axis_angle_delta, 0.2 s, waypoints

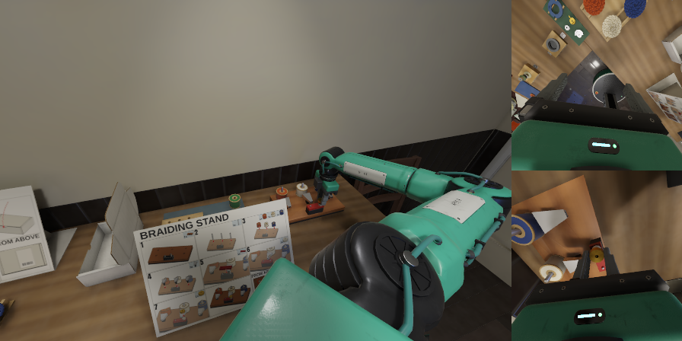R 255 -738 94, 0 0 -100, -73 69 0, 26. L 624 336 376, 0 0 -100, 0 -100 0, 110. Base. Head -53 35. Camera 106 -71 684, 49 -65 -57, -80 -60 0

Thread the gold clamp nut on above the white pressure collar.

right position: -0.1 0.0 -0.2; rotation: 0.01 0.00 -1.00 26.5; gripper: 0.0
left position: 0.0 0.0 0.0
base: 0.0 0.0 0.0
head: 0.1 0.0
